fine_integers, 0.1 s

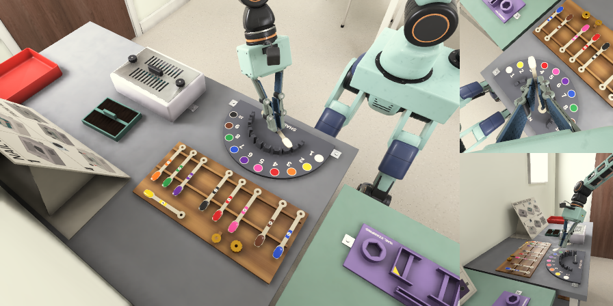R 426 -174 117, 23 41 -88, 89 -46 1, 8. Base. Camera 860 30 667, -45 -35 -82, -59 81 -3
42600,-17359,11657,-24233,-14738,-6108,776,0,0,0

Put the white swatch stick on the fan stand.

38788,-15556,10819,-21958,-17234,-5481,0,-4,18,-5
